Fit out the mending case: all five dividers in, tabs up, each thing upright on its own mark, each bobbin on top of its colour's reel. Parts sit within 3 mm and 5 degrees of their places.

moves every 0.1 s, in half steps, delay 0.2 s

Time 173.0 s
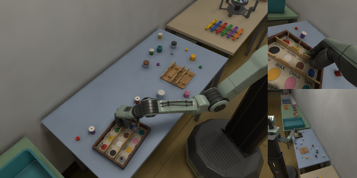C550 R479746394493600498415495553000t519546648i531565650m508564649r487552567e592709405

Rt500501500i500499500m500499500
Rt500499500i500501500m500501500
hold
Rt500499500i499501500m500501500
R500500500i500502500m500501500
R500490500t500496500i500505500m500505500
R500478500i500504500m500504500
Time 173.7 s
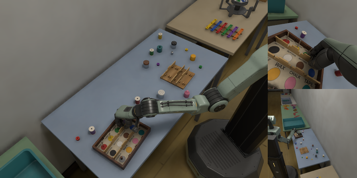C550 R479746394493600498415496553003t519544648i530566650m508565649r487552567e592709405

R500466500i500504500m500504500r500499502
R501454502m500503500r500497507
R504434507r500497508
R511424519i501501500r500498508
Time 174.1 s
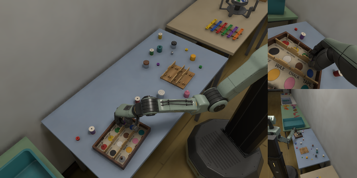C550 R479739394493600498415496553012t519540648i530571650m508571649r487551570e591708405

R529440544r500499505
R547464568501502497500r500500504
R556490581r500500502
R558504584501502497500
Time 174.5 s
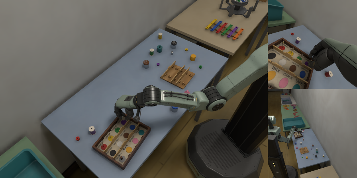C550 R483727401493600498416495553013t519540648i531572650m508572649r487548578e592709408

R558510584501502497500
R558510584501502497500
R556512585501502497500
R556510585501502497500
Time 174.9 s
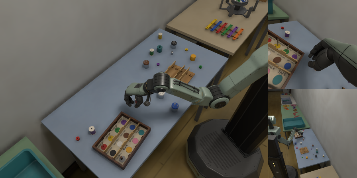C550 R496727419494600498416496555013t519540648i531572650m508572649r487549579e602717417

R558510584501504497500
R558510584
R557510583501502497500
R558508584503502496500
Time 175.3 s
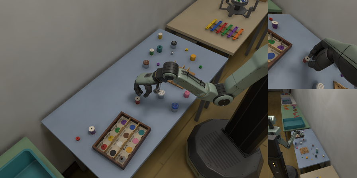C550 R509729438495600498417497556013t519540648i531572650m508572649r487549579e612722424

R556508585503502496500
R555510584501502497500
R557510583501502497500
R558510584501502497500
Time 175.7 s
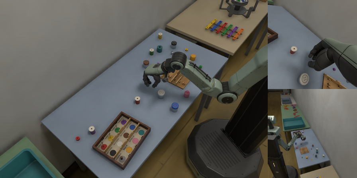C550 R521731457497600499418498557013t519540648i531572650m508572649r487549579e620725429

R556508585502504499500
R558508584
R557508583501502497500
R556508581503502496500
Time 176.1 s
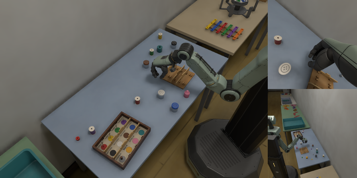C550 R534733476497600499419499559013t519540648i531572650m508572649r487549579e627726434

R552508577
R547508568501502497500
R536506553
R525502537502502499500
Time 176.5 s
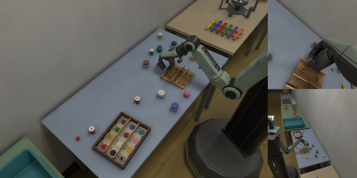C550 R546735493499600500420499559013t519540648i531572650m508572649r487549579e631727438

R512500518
hold
hold
hold
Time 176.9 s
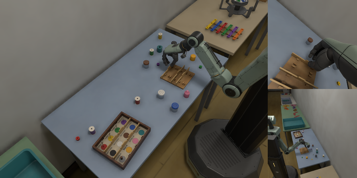C550 R550736500500600500420500560013t519540648i531572650m508572649r487549579e632727439

hold
hold
hold
R497516499
R497530499
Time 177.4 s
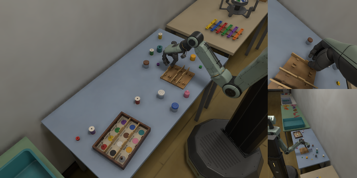C550 R550736500500600500420500560013t519540648i531572650m508572649r487549579e632727439

R499528498
R500518500500502500500
R500512500
R500508500
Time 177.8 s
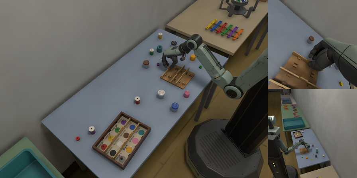C550 R550741500500600500421500561013t519540648i531572650m508572649r487549579e634727437

hold
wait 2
Rt500502501i500496500m500497501
Rt500504501i500495500m500496501
Rt500504500i500495500m500495500
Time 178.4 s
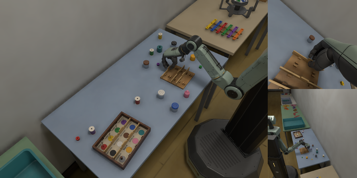C550 R550742500500600500421500561013t519540648i531572650m508572649r487549579e634728437

Rt500506500i500494500m500494500
Rt500506500i500494500m500494500
Rt500503500
Rt501507497i499497498m499497498r500500499
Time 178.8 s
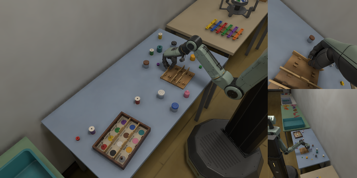C550 R550742500500600500421500561002t519545649i531566650m509566650r487549579e634728437

Rt502515494i498495497m499495496r500500497
Rt502521492i497492496m499493495r500500496
Rt502519493
Ri498490496m499491495r500500497
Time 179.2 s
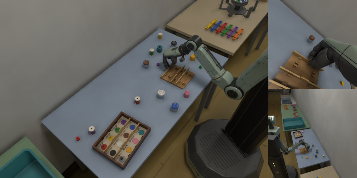C550 R550742500500600500421500561000t519547648i531565650m508565650r487549577e634728437

Rr500500497
Rm499491496r500500497
R499496498r500501497
R495482491500496500500r500501497
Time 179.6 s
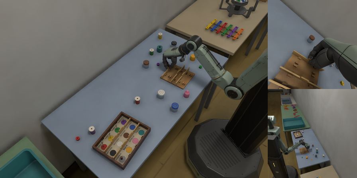C550 R550742500500600500421500561000t519547648i531565650m508565649r487549573e634728437

R488466482500492500500
R475460459500486500500r500501497
R461464434500478500500
R451474420500472500500
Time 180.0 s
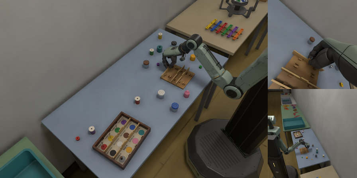C550 R547736495500600500417500556000t519547648i531564650m508565650r487550570e631727438

R445482414499470503500r500501499
R444488412499470503500
R446490411498470501500
R446492411498470501500
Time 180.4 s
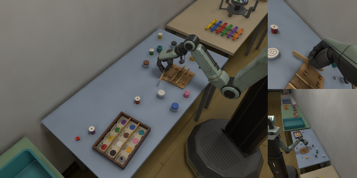C550 R537732479499600501408499539000t519547648i531564650m508565650r487551568e626726436

R444492412499468503500
R443490410499468503500
R445490409499470503500
R446490411499470503500
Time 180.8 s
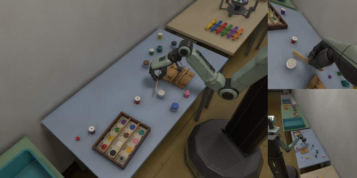C550 R525730459498600501401498517000t519547648i531564650m508565650r487551568e620724433

R444490412498468501500
R443490410498468501500
R444492412499470503500
R446490411499470503500
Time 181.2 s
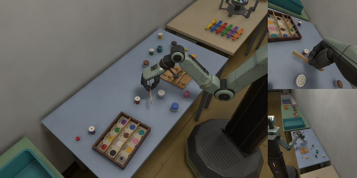C550 R513728439498600500400498493000t519547648i531564650m508565650r487551568e611721430

R446490411501470502500
R444490412501470502500
R444490412499470503500
R444490412499470503500
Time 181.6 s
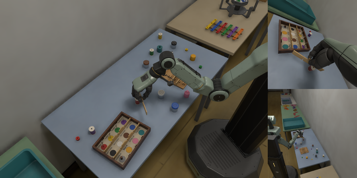C550 R501726419497600501405498470000t519547648i531564650m508565650r487551568e600716425

R444490412499468503500
R444490412499468503500
R446490411499470503500
R444490412499470503500
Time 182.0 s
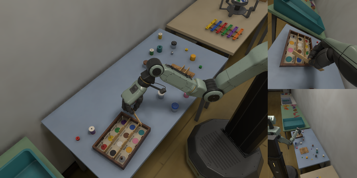C550 R489724399497600500415497448000t519547648i531564650m508565650r487551568e588707420

R444492412500470504500
R446496415500472504500
R449504421501474502500
R457522435499478503500
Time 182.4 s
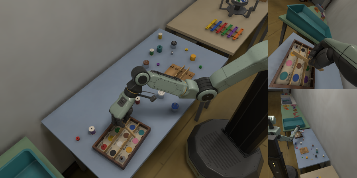C550 R477722379495600500429497430000t519547648i531564650m508565650r487551568e576695412

R467544452499482503500
R481550474499490503500
R492540490499496503500
R497526499
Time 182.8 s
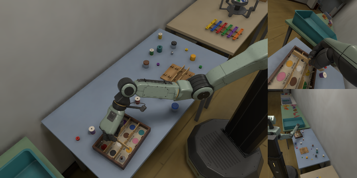C550 R469729366495600500441497419000t519547648i531564650m508565650r487551568e569686407

hold
hold
hold
hold
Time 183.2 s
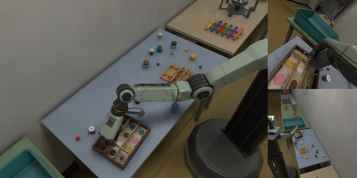C550 R468733365494600500442497419000t519547648i531564650m508565650r487551568e569686407

R501502502
R504502503499498503500
R504504503
R503504501
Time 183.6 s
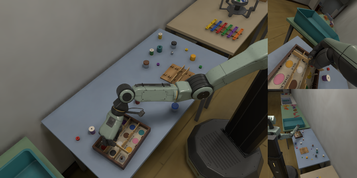C550 R468733365493600499442496418000t519547648i531564650m508565650r487551568e570687408

R502506499500498500500
R502508499
R500510500500500500500
R500510500
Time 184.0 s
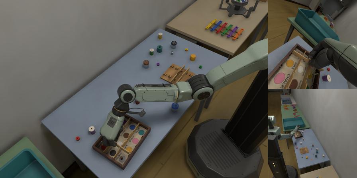C550 R469735365493600499443495418000t519547648i531564650m508565650r487551568e570688408

R502508499
R503504498499500498500
R502502499498500497500
R498504501497500495500
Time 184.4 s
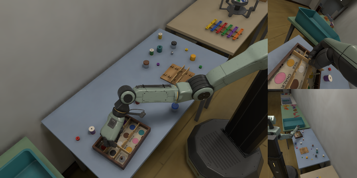C550 R469737365494600499443496418000t519547648i531564650m508565650r487551568e570688408

R497504502
R497504504496500497500
hold
R500500500
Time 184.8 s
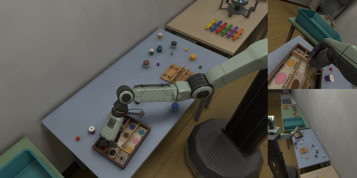C550 R469737366497600497443495418000t519547648i531564650m508565650r487551568e569686408

hold
hold
R501504497502500499500
R503506496503500496500
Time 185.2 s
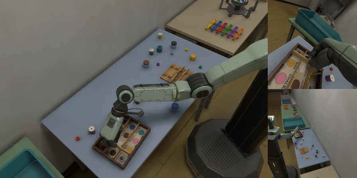C550 R469738366497600497443495418000t519547648i531564650m508565650r487551568e569686409

R501508497
R500508500
R500506500
R502506499
